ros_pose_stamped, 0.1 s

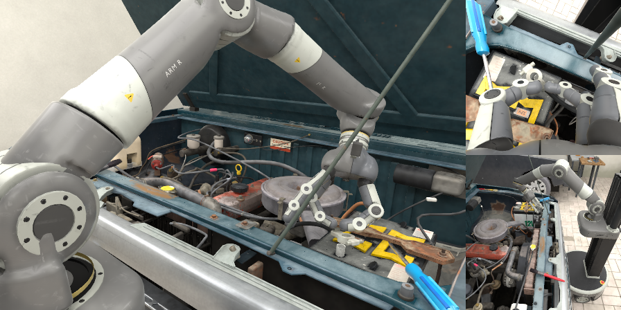R 536 -182 933, -56 -15 -81, -34 94 7, 3, tips 0 -15 157, 30 95 176, 0 12 160, -30 95 176. Camera -61 -403 1228, 74 62 -25, 65 -76 4
pose: {position: {x: 0.5360, y: -0.1825, z: 0.9331}, orientation: {x: 0.177, y: -0.936, z: 0.021, w: 0.304}}
gripper: {position: 0.0029}
thumb: {thumb_x: 0.0000, thumb_y: -0.0145, thumb_z: 0.1575}
index: {index_x: 0.0303, index_y: 0.0953, index_z: 0.1763}
middle: {middle_x: 0.0000, middle_y: 0.0117, middle_z: 0.1604}
ring: {ring_x: -0.0303, ring_y: 0.0950, ring_z: 0.1759}

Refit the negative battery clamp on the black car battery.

pose: {position: {x: 0.5347, y: -0.1774, z: 0.9328}, orientation: {x: 0.177, y: -0.936, z: 0.019, w: 0.305}}
gripper: {position: 0.0000}
thumb: {thumb_x: 0.0000, thumb_y: -0.0021, thumb_z: 0.1500}
index: {index_x: 0.0303, index_y: 0.0949, index_z: 0.1765}
middle: {middle_x: 0.0000, middle_y: -0.0093, middle_z: 0.1465}
ring: {ring_x: -0.0303, ring_y: 0.0946, ring_z: 0.1761}
